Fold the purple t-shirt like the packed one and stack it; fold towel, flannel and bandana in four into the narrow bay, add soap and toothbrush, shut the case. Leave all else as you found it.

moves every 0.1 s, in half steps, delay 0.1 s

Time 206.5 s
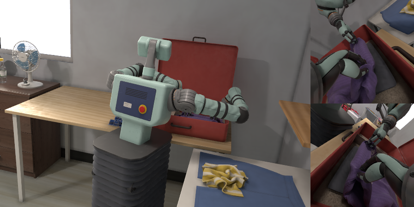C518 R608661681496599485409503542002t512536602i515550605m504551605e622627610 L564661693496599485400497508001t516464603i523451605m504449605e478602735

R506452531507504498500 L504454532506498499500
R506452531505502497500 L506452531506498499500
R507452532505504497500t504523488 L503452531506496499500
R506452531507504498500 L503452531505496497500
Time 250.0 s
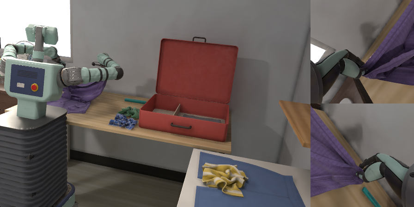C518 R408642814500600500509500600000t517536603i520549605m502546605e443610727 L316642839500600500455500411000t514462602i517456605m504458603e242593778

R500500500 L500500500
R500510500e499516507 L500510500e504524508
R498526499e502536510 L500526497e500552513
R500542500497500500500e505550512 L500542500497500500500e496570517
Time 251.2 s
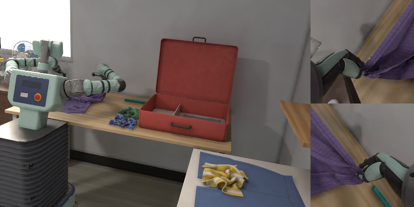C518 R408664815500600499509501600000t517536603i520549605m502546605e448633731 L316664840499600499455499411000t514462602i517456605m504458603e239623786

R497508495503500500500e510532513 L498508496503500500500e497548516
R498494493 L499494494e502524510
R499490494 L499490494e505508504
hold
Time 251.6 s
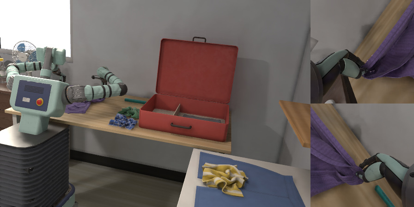C518 R408668815500600500509500600000t517536603i520549605m502546605e450639733 L316668840500600500455500411000t514462602i517456605m504458603e237632788

hold
hold
hold
R503506515503500500500 L501506514503500500500
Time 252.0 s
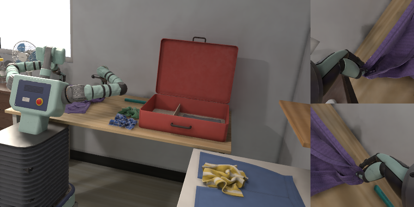C518 R408667814500600500509500600000t517536603i520549605m502546605e450638732 L316667839500600500455500411000t514462602i517456605m504458603e238632788

R507510529504500498500 L503508528504498498500
R508512535504500498500 L506512534504498498500
R508512535506500499500 L508512535507498498500
R508512535507500498500 L506512534507498498500
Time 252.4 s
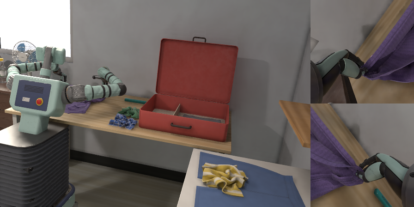C518 R409669820501600502509498600000t517536603i520549605m502546605e448641735 L317669845500600502455502411000t514462602i517456605m504458603e240634789

R508512535507500498500 L507512532506498499500
R506512534507498498500 L506510534506498499500
R506512534 L506510534507498498500
R508512535506500499500 L506512534507498498500
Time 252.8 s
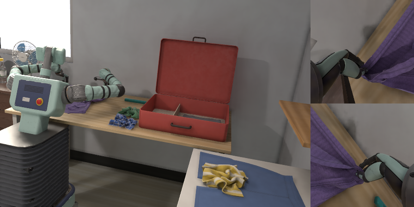C518 R411672828502600506508494599000t517536603i520549605m502546605e445644739 L319672853501600506456505410000t514462602i517456605m504458603e244637791

R508510535507500498500 L506512534507500498500
R508510535507500498500 L506510534507498498500
R506512534507500498500 L506510534
R506512534507500498500 L506512534506498499500
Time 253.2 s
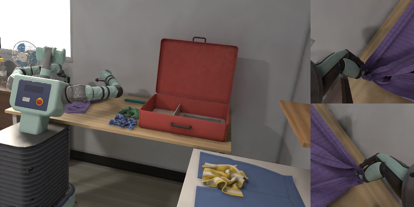C518 R413675837502600509508490599000t517536603i520549605m502546605e442647743 L320675861503599510458510410000t514462602i517456605m504458603e248640793

R507512532507500498500 L506512531507498498500
R507512529 L505512528
R506514524503502500500 L506514524504498498500
R506514521 L506514521
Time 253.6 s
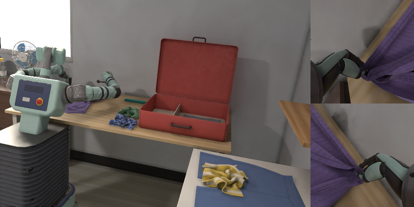C518 R414679845503599513508487599000t516536603i520549605m502546605e437649747 L322679869503599513459513410000t514462602i517456605m504458603e253643794

R505514519504502498500 L506514521504498498500
R506514521 L505514522
R506516521503502500500 L506516521503498500500
R506516521503504500500 L506514521503496500500
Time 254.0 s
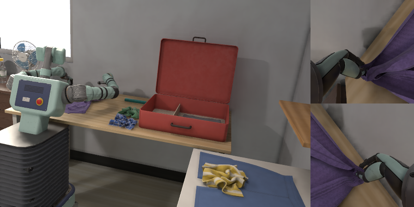C518 R416683850504599514509485598000t516536603i520549605m502546605e434651750 L323683874504599515460515410000t514462602i517456605m504458603e258646795

R505514519504504498500 L505512519504496498500
R502506510t500524488 L502506510
hold
L500496497502500501500i499519491
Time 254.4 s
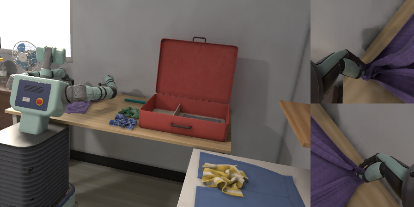C518 R417686855505599516511484598000t516536603i520549606m502546605e430652752 L324686879505599516462517409000t514462602i517456605m504458603e262648796

Rm502491495
Rt500524487 Lt502479488m500505497
Lt502478488m500506497
Rm500490495
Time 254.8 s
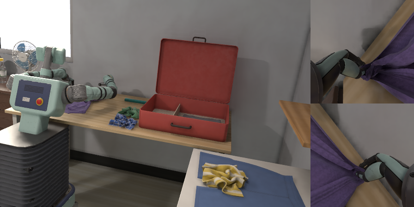C518 R417686855505599516511483598000t517536603i520549606m504546605e430652752 L324686879504599517462517409000t515462602i518456605m504458603e262648796

hold
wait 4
Li498519490
Rt500522488i496481491m501491495 Lt501480490i498517491m500505497
R500496500499500502500t498513495i497487495m501495497 L500496497497500500500t500489495i499510495m500501499
